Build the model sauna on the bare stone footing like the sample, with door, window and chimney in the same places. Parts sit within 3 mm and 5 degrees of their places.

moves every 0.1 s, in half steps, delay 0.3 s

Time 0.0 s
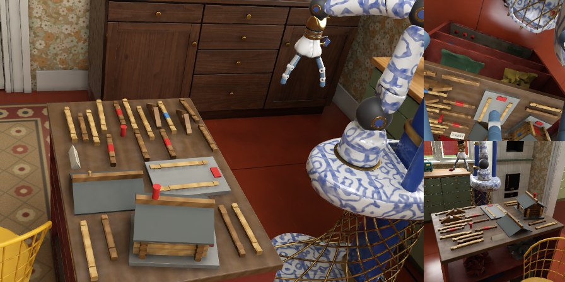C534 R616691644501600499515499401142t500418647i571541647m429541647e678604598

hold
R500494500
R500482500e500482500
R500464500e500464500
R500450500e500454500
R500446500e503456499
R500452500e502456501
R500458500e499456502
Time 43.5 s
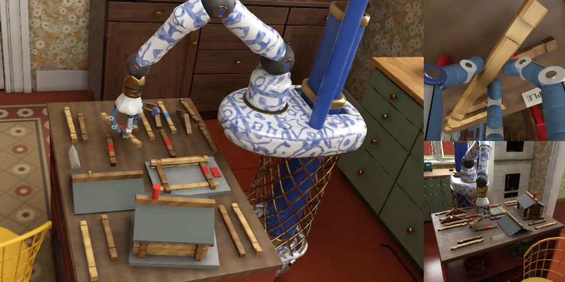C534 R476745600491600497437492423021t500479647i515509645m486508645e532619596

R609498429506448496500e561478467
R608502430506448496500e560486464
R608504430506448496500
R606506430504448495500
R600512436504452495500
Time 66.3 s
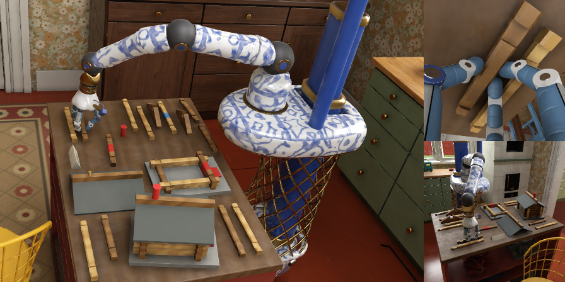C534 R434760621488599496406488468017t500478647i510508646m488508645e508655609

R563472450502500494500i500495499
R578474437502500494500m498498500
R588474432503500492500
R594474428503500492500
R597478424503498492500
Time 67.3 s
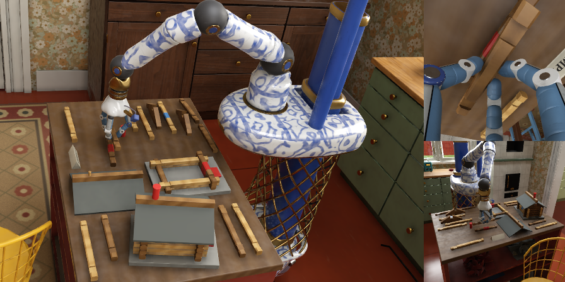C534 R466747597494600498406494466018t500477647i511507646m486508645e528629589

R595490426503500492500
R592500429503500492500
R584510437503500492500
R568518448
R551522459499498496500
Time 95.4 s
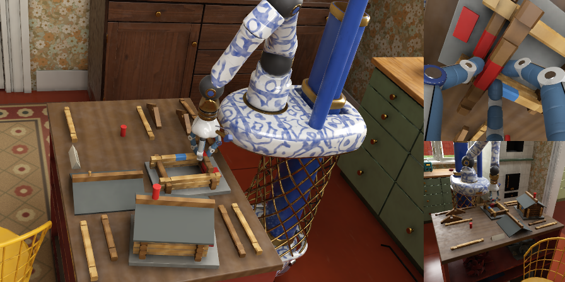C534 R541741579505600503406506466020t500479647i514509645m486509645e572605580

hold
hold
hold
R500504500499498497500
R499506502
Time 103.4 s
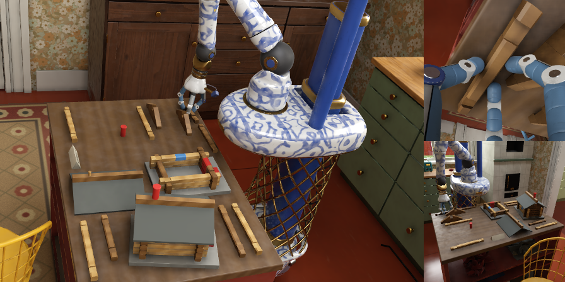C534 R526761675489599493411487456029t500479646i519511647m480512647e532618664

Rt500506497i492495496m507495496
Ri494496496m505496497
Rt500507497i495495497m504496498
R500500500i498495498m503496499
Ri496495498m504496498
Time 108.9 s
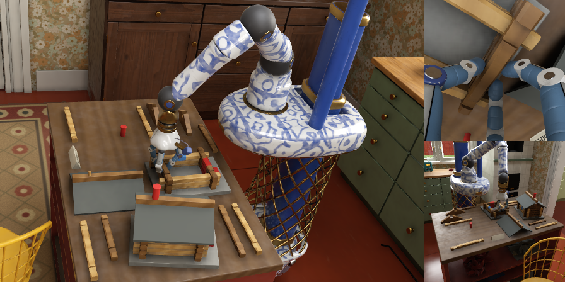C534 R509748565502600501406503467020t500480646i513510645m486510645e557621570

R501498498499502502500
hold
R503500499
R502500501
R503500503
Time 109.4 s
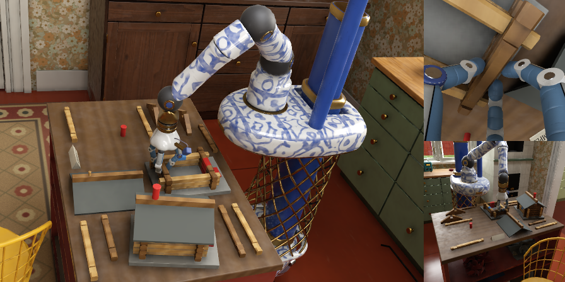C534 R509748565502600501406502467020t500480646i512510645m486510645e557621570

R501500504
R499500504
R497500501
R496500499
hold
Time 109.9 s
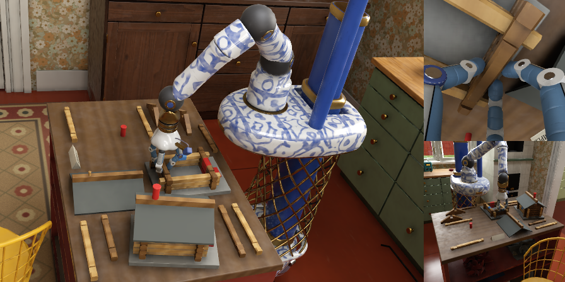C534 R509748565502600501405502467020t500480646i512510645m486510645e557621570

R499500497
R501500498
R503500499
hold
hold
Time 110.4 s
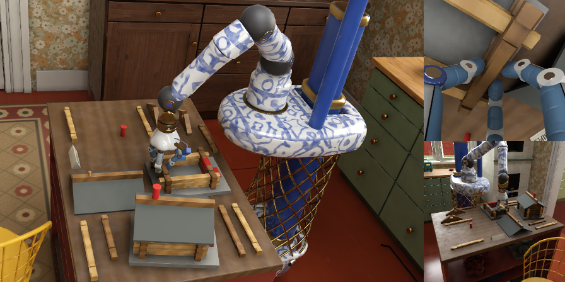C534 R509748565502600501405502467020t500480646i512510645m486510645e557621570

hold
R500500500498498499500
R502502501
hold
Rt500503499i499497499m501498500
Rt500501500i500499500m500499500
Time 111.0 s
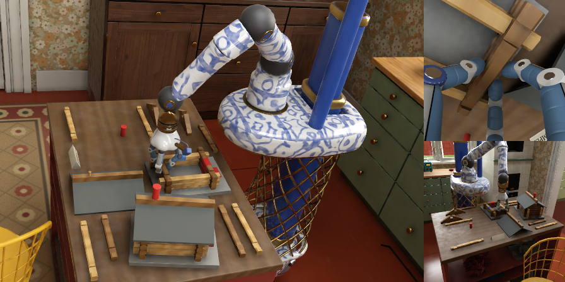C534 R509748565502600500406502467020t500480646i512510645m486510645e557621570

Rt500499500i501500500m499500500
Rt500499500i501501500m499501500
Rt500498500i502501500m498501500
Rt500498500i502501500m497501500
Ri502501500
hold
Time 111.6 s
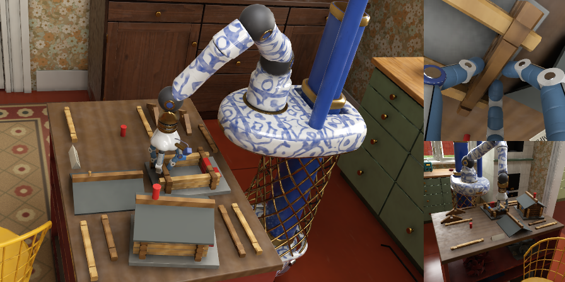C534 R509748565502600500406502467022t500478647i513511645m485511645e557621570

R500498500i503501500
R500486500i504500501m498500501
R505472498t500498500i506501501m496501501
R519464488t500497500i507501501m495502501
R534464476t500497500m495502501e548478496
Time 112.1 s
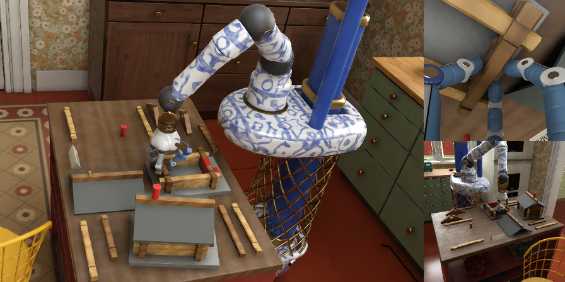C534 R509748565502600500406502467027t500476647i516512645m483512645e557621570

R559466460
R582470444
R595470436
R599470431
R602470430500498500500
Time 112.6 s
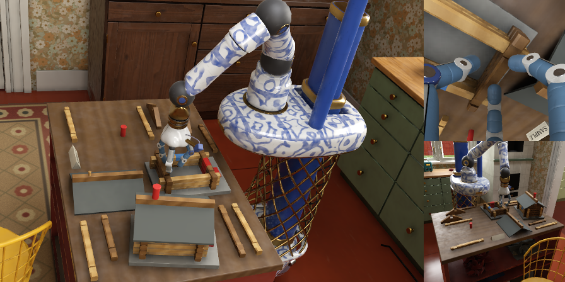C534 R519739559502600500406502466037t500473647i523513646m477513646e566615571

R603472431
R604480429500500500500e582500502
R602498430e575512493
R596528435e561530479
R587556440
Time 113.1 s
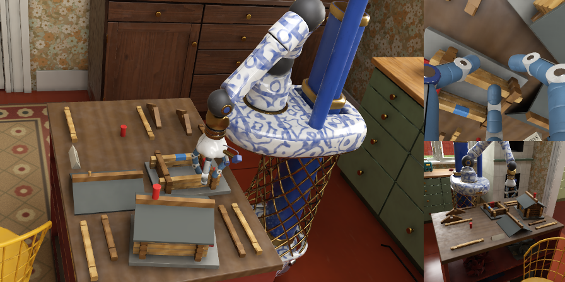C534 R545732542501600501406501466038t500473647i523513646m477514646e588610572

R580570444
R573568450
R562556458
R550546467
R533538478
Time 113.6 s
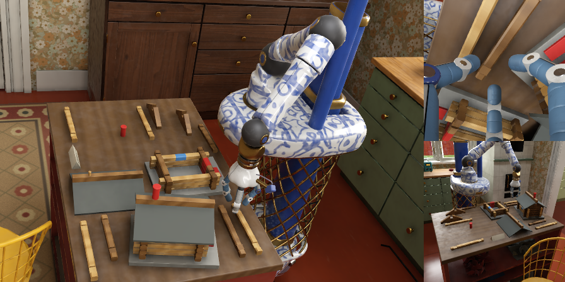C534 R568743526501600502406501466038t500473647i523513646m477514646e604618566

R517532487
R506518494497500501500
hold
hold
R497498501
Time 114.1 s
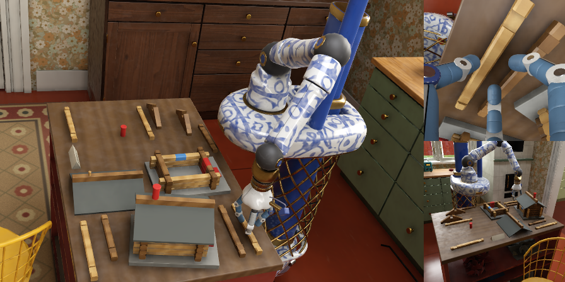C534 R578753519501600501406501466038t500473647i523513646m477514646e609628560

hold
hold
R499518502
R499536502t500503500i498499500m502499500
R498538499t500505500i496498500m504498500
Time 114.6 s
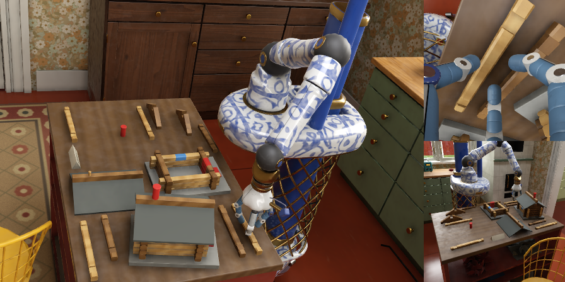C534 R578754519500600500406500466038t500473647i523513646m477514646e609628560

R500528500t500505500
R500514500t500505500i496498500m504498500
Rt500504500i496498500m504498500
Ri496498500m504498500
Rt500502499i498498499m502498499
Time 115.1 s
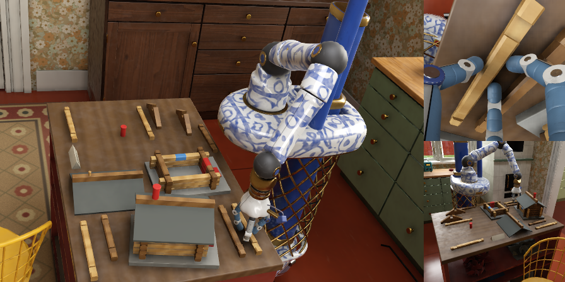C534 R578761519500600500406500466030t500478647i520512646m480512646e607633557

Rt500506497i494496497m505496497
Ri494495496m506495496
Rt500508497i494495497m506495497
R499500502i494495497
Rm505496498
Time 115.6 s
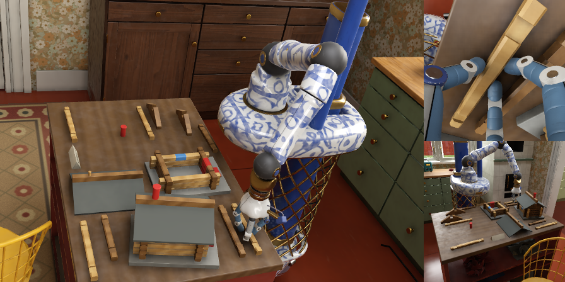C534 R578761519500600500406500466023t500480646i516511646m484511646e607633557

R500500500i496496498
R500498500
R500486500t500506498i498496499m502496499
R497470501500502500500e511484510
R490460511501508498500m501497499
R479454522500514500500t500506498i499497499
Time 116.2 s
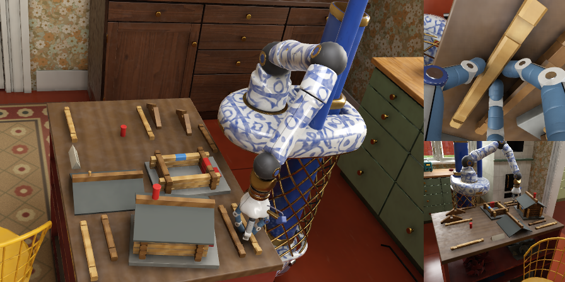C534 R578761519500600500406500466019t500480646i513510645m487510645e607633557

R464442540500526500500
R453430555500536500500
R440420566501544498500t500505498m501497499
R434416572501548498500
R432418576501550498500e485442552
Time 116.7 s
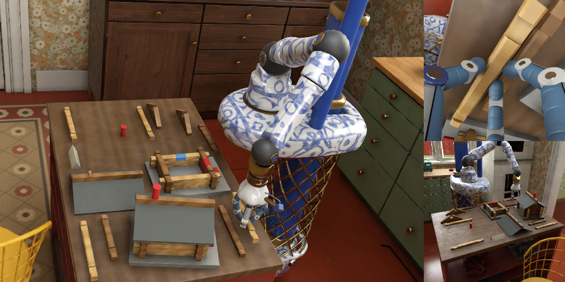C534 R574750524500600500403500476020t500480647i513510645m487510645e607624562

R431426579501554498500e485452548
R425460586501558498500e473470527
R416494593503562499500e456490503
R412518596503564499500e443504488
R414524597501564498500e434512483
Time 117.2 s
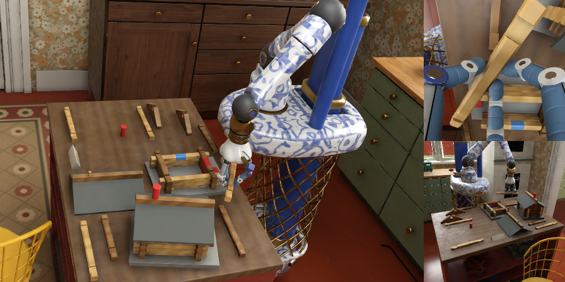C534 R557730542502600498402502519020t500480647i513510645m487510645e602608575

R414526597501564498500e426520480
R415526595501564496500e420524480
R421524589501558496500e419528482
R429522579501552498500
R443524564503542499500
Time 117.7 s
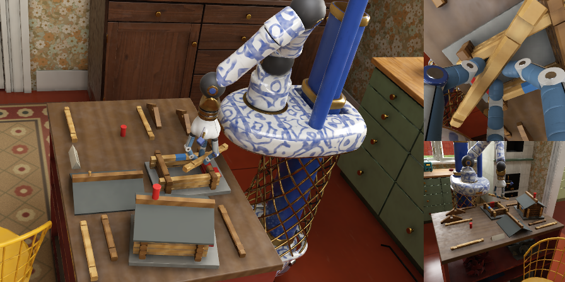C534 R536733566503600497428505569020t500480647i513510645m487510645e586609573

R460526547503532499500
R477528528500518500500
R490528511
R497518503
R501506498502500501500
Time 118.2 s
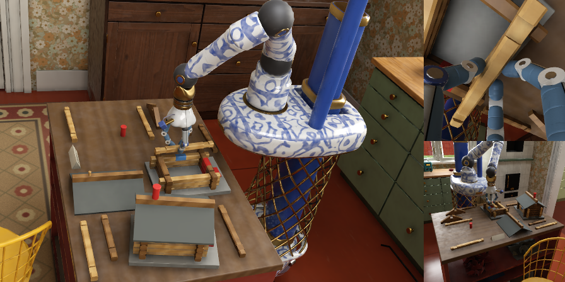C534 R519740584505600496463505593020t500480647i513510645m487510645e567616570

hold
hold
R500502500497500501500
R500504500495500502500
R502506501
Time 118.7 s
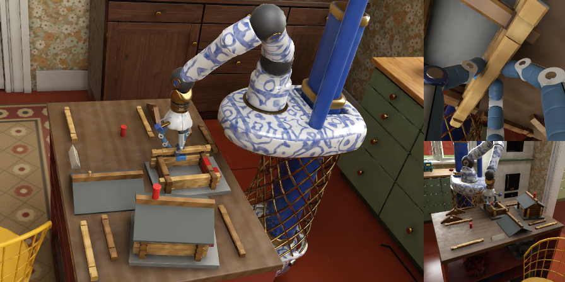C534 R518743585504600496466505594020t500480647i513510645m487510645e564619569

R501504498
R501504498
R500504500
R499504502
R500504500
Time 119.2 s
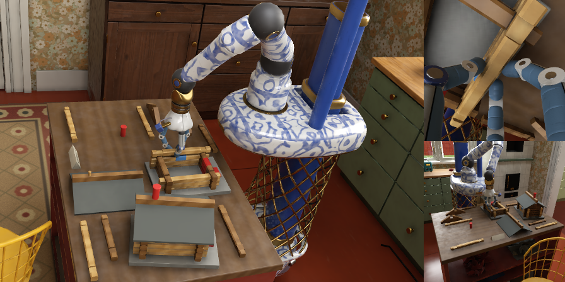C534 R518745585503600494466507594020t500480647i513510645m487510645e562618569

hold
hold
hold
R499502502
hold
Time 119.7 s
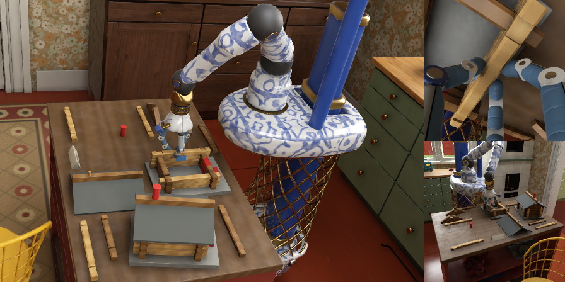C534 R518746585503600494466507594020t500480647i513510645m487510645e562619569

R500502500
hold
Rt500503498i501498500m499498500
Rt500499499i505500501m495500501
Rt500496500i507502502m493502502
Rt500496500i507502502m493502502
Rt500497500i506502501m494502501
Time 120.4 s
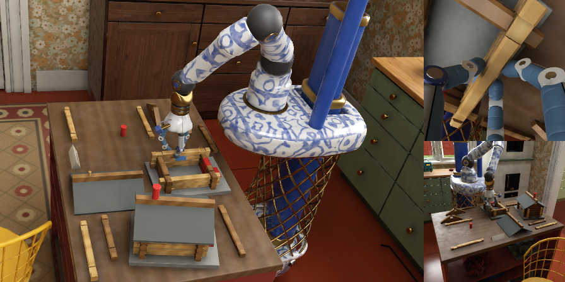C534 R518746585503600494466507594020t500480647i514510645m486510645e561619569

R500498500i503501500m497501500
R497486501i501500500m499500500
R492472504t500497500i502501500m498501500
R474466512500496500500e503488510
R452468521499492502500t500498500e486498510
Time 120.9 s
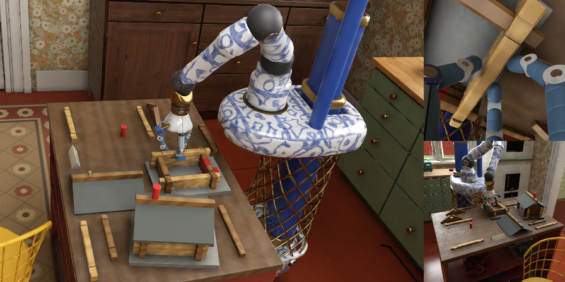C534 R518746585503600494466507594034t500475647i521513647m479513647e561619569

R420480533501486504500e458512510
R398492542500482506500e433524514
R383504547500480506500e417536517
R378510550501480509500
R377514552501480509500
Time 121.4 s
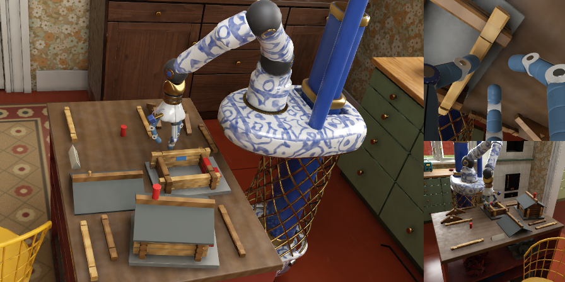C534 R508739589502600494461506592038t500473647i523513647m477513647e559618572

R377516552501480509500
R377516552501478509500
R378516550501478509500e425560543
R378518550501478509500e427566548
R379522548501480509500e431568556
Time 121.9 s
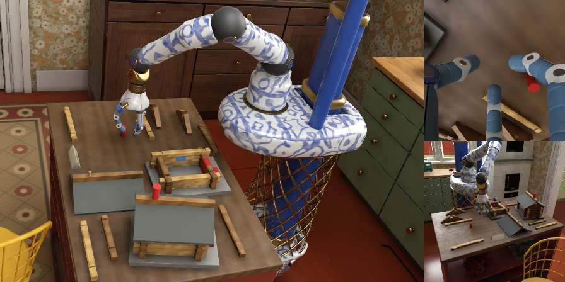C534 R477742602498600495445503583038t500473647i523514647m477514647e536629578

R383524547500480511500e435570564
R391526544500482511500
R406526536501484509500
R423524530502488507500
R448522520500492506500
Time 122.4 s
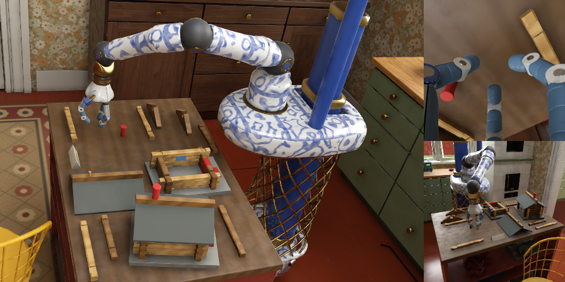C534 R445747614493600495430499571038t500473647i523514647m477514647e517647592

R469522510500494506500
R486514503
R494504500499500502500
R499500497
hold
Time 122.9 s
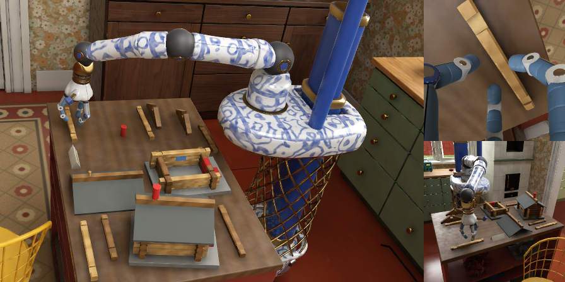C534 R428753621489599496423495564038t500473647i523514647m477514647e508662606

hold
hold
R500518500
R500534500t500503500i497498500m502498500
R500538500t500505500i495497500m504497500
R500528500m504497500
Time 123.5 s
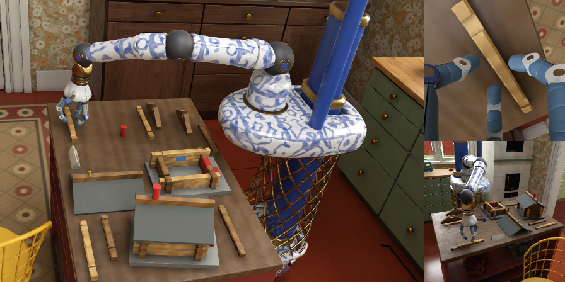C534 R427754621489599495423494564038t500473647i523514647m477514647e508663606

R502516501t500505500i495497500m505498500
Rt500505500i496498500m505498500
Rt500503499i496497498m504498498
Rt500505497i492495495m507496496
Ri491495495m507496496
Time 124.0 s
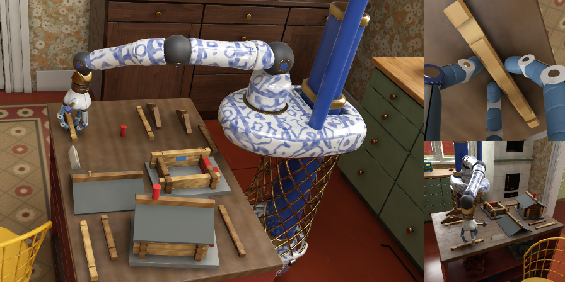C534 R427761621489599495423494564028t500478647i519511647m481511647e507668607

Rt500506498i491495496m507497498
Rt500503500i494496498m504501500
hold
Ri493495497
Rt500502499
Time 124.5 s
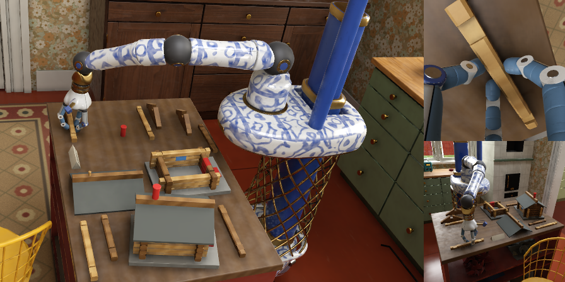C534 R427761621489599495423494564021t500481645i517510646m484507645e507668607

R500498500i494495497m503502499
R500486500t500501499
R503472499500498500500i494496498
R516466491500492500500m502502500
R535468479503484499500i494497498m502500500
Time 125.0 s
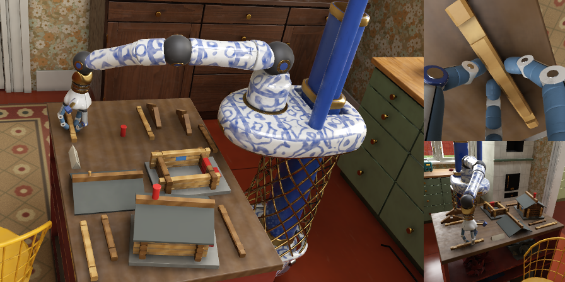C534 R427761621489599495423494564022t500482646i518510647m485508646e507667607

R562466465503474499500e532432439
R585464454503466499500m502500499
R600462447503460497500i494496497m503500498
R608462443503456497500t500502499i493495497m504500498
R610460442503456497500
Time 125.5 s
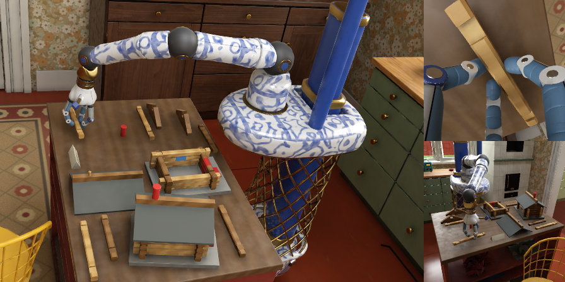C534 R434754617489599495417494555022t500482645i518511647m484507646e511656600

R611458440503456497500e572418460
R608458441504456495500e574424465
R608460441502454494500m504501499e575428476
R608462441501454496500e578430485
R610466442501454498500e580434491
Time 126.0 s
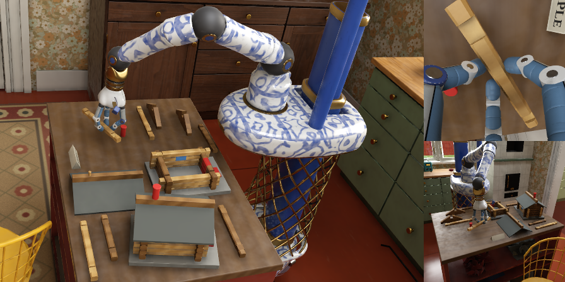C534 R462743603491599493402493520021t500482645i518510647m485507645e528632586

R613476441501454498500
R613486439501454496500
R612496438501452496500
R613500439501452498500
R613508441498454499500t500501500i495497498m502502500
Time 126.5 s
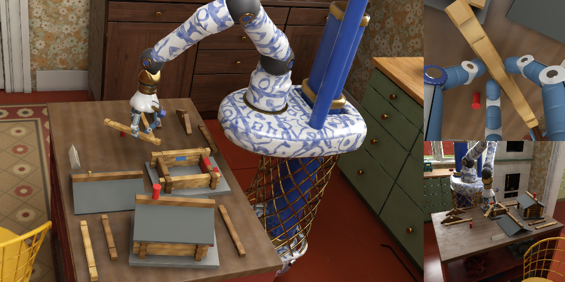C534 R490735588495600491402494480021t500482645i518510647m485507645e548614583

R611512440498454499500
R601514445498458499500i495496498e543488494
R592516450499462497500t500502499i494496497m503501499e535494491
R574518461499470497500i495496498
R553522472498478499500m502502500
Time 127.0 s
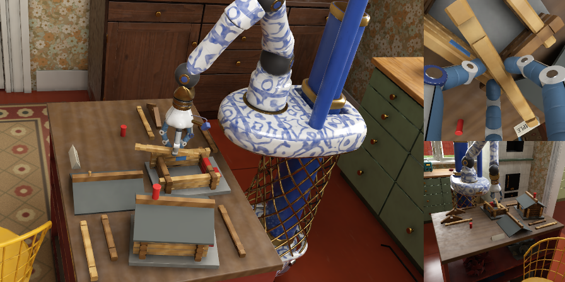C534 R520736573500600490419494442022t500481646i518510647m484507645e563605585

R531526486500488500500t500501500
R513526494
R501516496498498499500i494497498m502500499
hold
hold
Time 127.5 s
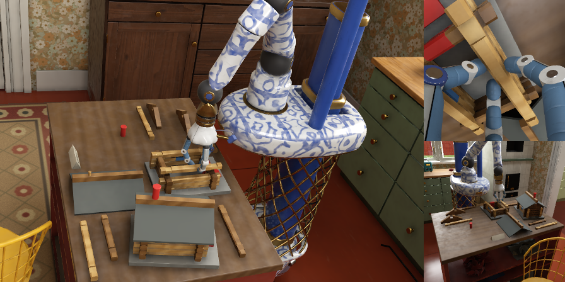C534 R537741564502600490435494424022t500482645i518510647m484508646e568605582

hold
R499502502499500497500
R497506501497498497500
R497506501
R500504500
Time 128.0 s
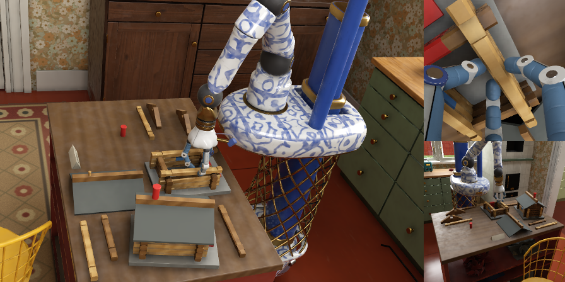C534 R537743564502599490436493423022t500481646i518511647m484507645e565606582

R500504500
R500504500
R500504500i495496498m502502500
R500504500
hold
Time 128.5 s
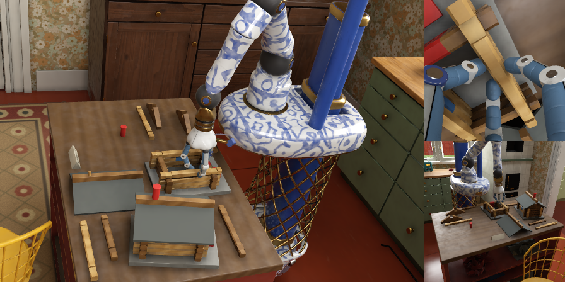C534 R537745564504599488437493423022t500481646i518511647m484507645e562607582

hold
hold
R502500501
R502500501500498500500
R502500501
R501500503
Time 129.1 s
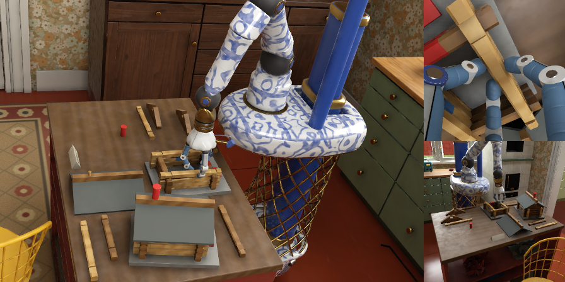C534 R537745564504599488437493423022t500481646i518510647m484507645e562607582

R499500502
R497502501
hold
R496500499
Rt500502499i494495497m503502499
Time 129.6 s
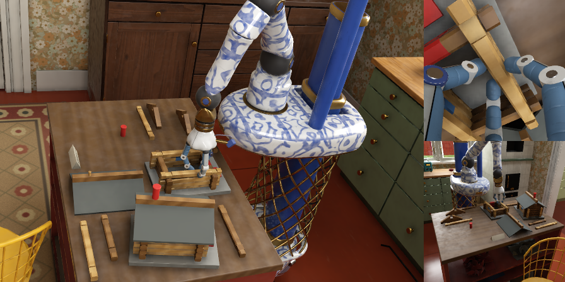C534 R537745564504599488437493422022t500481646i518510647m484507646e562607582

R499502497t500503499
R503502499t500502499i495496498m502502500
hold
R503500499
R502500501
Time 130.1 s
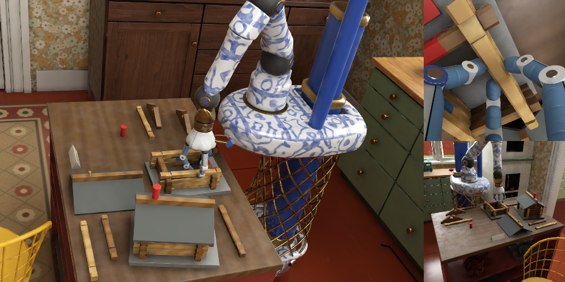C534 R537746564504599488437493422021t500482646i518510647m485507645e561607582

hold
R499500502
hold
hold
hold
R500500500500502500500
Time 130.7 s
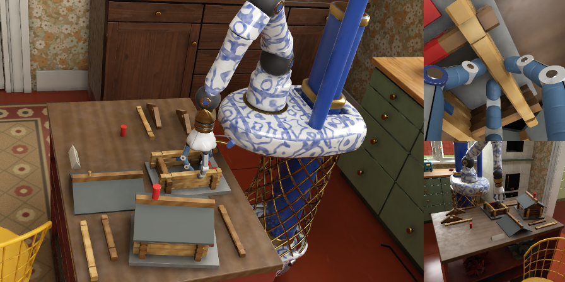C534 R537746564504599488437493422022t500482646i519510647m484508646e561608582

R499500502
hold
Rt500501500i496497498
Ri499499500m501500500
Rt500499500i501500500m499500500
Rt500498500i501501500m499501500
Rt500497500i502501500m498502500
Rt500497500m497502500
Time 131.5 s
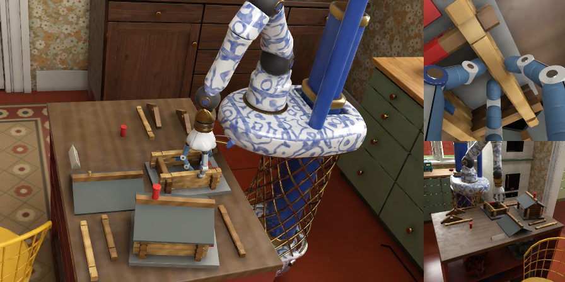C534 R537746564504599488437493423023t500481646i520511648m484508646e561608582

Ri502501500
Rm497502500
R502498501t500498500i500501499
R499484502i500500499m498502501
R495472507500502500500t500496501i501501499m497503501
R487466523502504501500t500496501i502501500m497503501
R476468544503506499500m497502500
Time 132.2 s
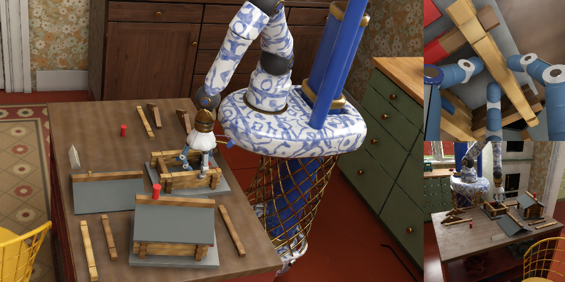C534 R537746564504599488437493423031t500477646i522512647m480511646e561607582

R462472571503508497500e494484528
R451476595504510495500
R449480611506514496500
R454486622508514496500
R463490627508514496500
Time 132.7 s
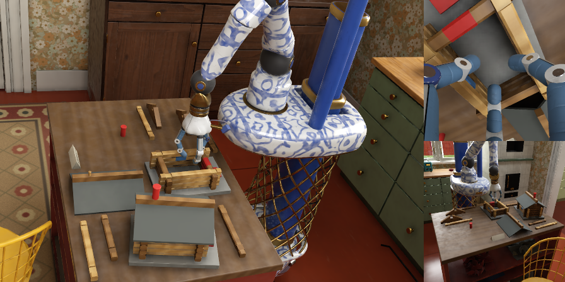C534 R531738575505599489433495426038t500473647i523513647m477513647e564603588

R472492630508516496500e464500534
R482494634508516496500e467502533
R491496633508514496500e466502537
R501498634508514496500e464504542
R512500632508516496500e463504544
